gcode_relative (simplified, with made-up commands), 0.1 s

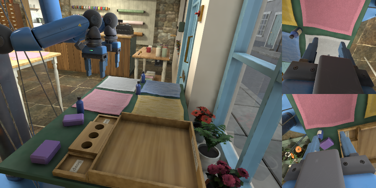R 401 25 962, 1 0 -100, 100 -6 1, 56. L 411 215 962, 0 0 -100, -100 6 0, 56. Base. Camera 705 -648 1189, -12 91 -40, 99 16 6

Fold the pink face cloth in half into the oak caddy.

T1 G91 G1 X-0.1 Y0.0 Z-10.2
T2 G91 G1 X-0.1 Y0.0 Z-10.2
